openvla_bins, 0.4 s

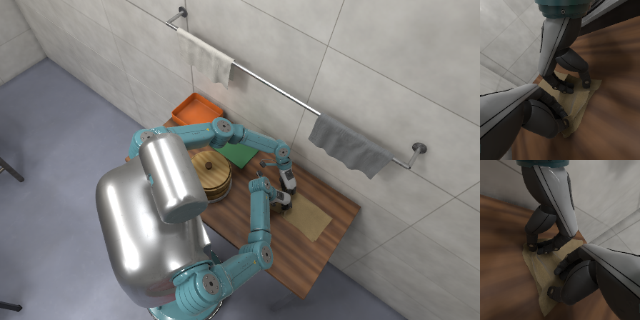R 171 198 1465, -6 50 87, 99 10 1, 25, tips 15 28 124, 21 67 125, 4 67 125. L 203 136 1502, -6 50 86, -55 -74 39, 0, tips 16 -42 123, 21 -56 124, 4 -55 124. Base. Camera 1372, 6 -50 -87

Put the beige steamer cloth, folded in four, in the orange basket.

131 128 128 128 128 128 0 129 142 123 127 118 125 128 124 126 128 128 128 128 128 128 0 128 128 128 128 128 128 128 128 128 128 128 128
